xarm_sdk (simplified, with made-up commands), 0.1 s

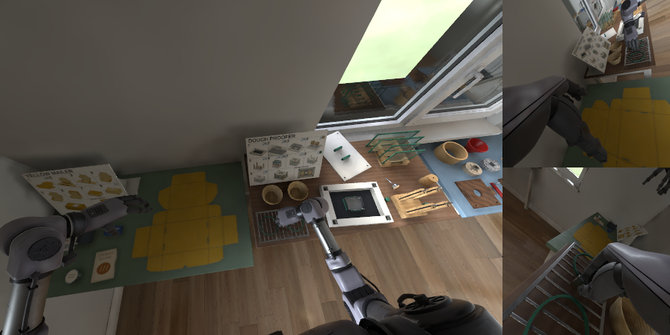R 299 -208 930, 1 8 -100, 9 99 8, 3, tips 15 37 125, 21 55 126, 5 54 126, -11 40 66, -27 38 60. L 435 339 1214, 0 0 -100, -50 87 0, 96, tips 15 12 123, 26 -105 124, 5 -106 125, -16 -106 122, -40 -102 103. Base. Head -17 63. Camera 220 -19 1802, 43 -13 -89, -30 -95 0
right.set_servo_cartesian([299.0, -207.7, 929.8, 175.3, 0.1, 174.5])
right.set_gripper_position(29)
right.move_thumb(14.8, 36.5, 124.9)
right.move_index(21.1, 55.3, 126.0)
right.move_middle(5.0, 54.1, 126.4)
right.move_ring(-11.3, 40.1, 66.1)
right.move_little(-27.1, 37.9, 59.9)
left.set_servo_cartesian([435.2, 339.3, 1214.0, -179.9, 0.0, -150.1])
left.set_gripper_position(850)
left.move_thumb(15.0, 12.0, 123.1)
left.move_index(25.9, -105.5, 124.4)
left.move_middle(5.0, -106.2, 125.3)
left.move_ring(-16.1, -106.3, 121.7)
left.move_little(-39.7, -102.0, 103.2)
base.move(0.0, 0.0, 0.0)
head.move(-17.3, 63.0)

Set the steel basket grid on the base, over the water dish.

right.set_servo_cartesian([298.8, -208.2, 929.6, 175.3, 0.1, 174.5])
right.set_gripper_position(0)
right.move_thumb(17.8, 62.5, 112.9)
right.move_index(20.1, 38.4, 119.0)
right.move_middle(5.0, 43.1, 118.4)
right.move_ring(-11.3, 40.2, 63.1)
right.move_little(-27.1, 37.9, 57.9)
left.set_servo_cartesian([435.2, 339.1, 1214.0, -179.9, 0.0, -150.1])
left.move_thumb(15.0, 11.9, 123.1)
left.move_index(25.9, -105.4, 124.4)
base.move(0.0, 0.1, 0.0)
head.move(-17.1, 63.0)
